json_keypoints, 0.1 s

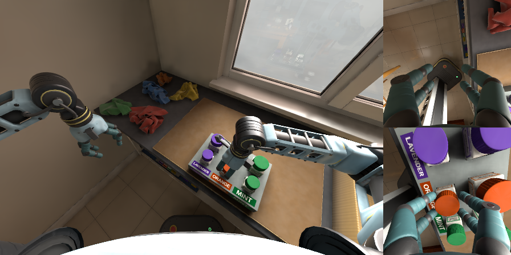R 320 -145 99, 0 0 -100, 67 -75 -1, 38, tips 18 -27 131, 19 27 131, -19 28 131, -19 -27 130. L 364 296 193, 0 0 -100, 68 -73 1, 51, tips 19 34 131, 19 -34 131, -19 -34 131, -19 34 131. Base. Head 0 51. Camera 129 0 581, 63 0 -78, 0 -100 0
{"right": {"points": [320.4, -146.0, 218.7, 300.6, -123.7, 98.9, 339.4, -167.2, 98.6], "thumb": [18.2, -27.4, 130.7], "index": [18.6, 27.1, 130.9], "middle": [-18.6, 27.8, 130.5], "ring": [-18.6, -26.8, 130.3]}, "left": {"points": [363.4, 296.6, 312.9, 388.3, 270.0, 193.1, 339.8, 322.4, 192.7], "thumb": [18.6, 33.5, 131.0], "index": [18.6, -34.1, 131.3], "middle": [-18.6, -33.9, 131.4], "ring": [-18.6, 33.8, 131.1]}, "base": [0.0, 0.0, 0.000], "head": [-0.003, 0.888]}

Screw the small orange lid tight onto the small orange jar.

{"right": {"points": [320.4, -145.7, 218.4, 299.2, -125.0, 98.5, 340.9, -165.7, 98.3], "thumb": [18.4, -28.3, 130.6], "index": [18.6, 27.2, 130.8], "middle": [-18.6, 27.5, 130.5], "ring": [-18.6, -26.6, 130.3]}, "left": {"points": [363.5, 296.8, 312.8, 388.4, 270.1, 193.0, 339.8, 322.6, 192.6], "thumb": [19.1, 33.4, 130.8], "index": [18.6, -34.0, 131.4], "middle": [-18.6, -33.8, 131.5], "ring": [-18.6, 33.7, 131.2]}, "base": [0.0, 0.1, 0.000]}
